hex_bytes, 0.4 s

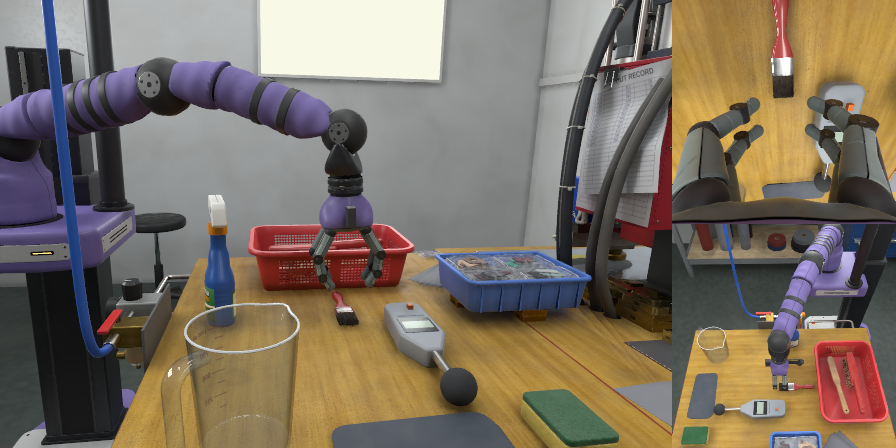R 27 268 774, 5 100 1, 99 -5 15, 52, tips 19 -34 146, 18 34 147, -18 34 147, -18 -34 147. Camera 359, 0 22 98, 100 -2 0

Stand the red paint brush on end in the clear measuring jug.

7A77FCA0380080080095F800800800800800800800800800800800800
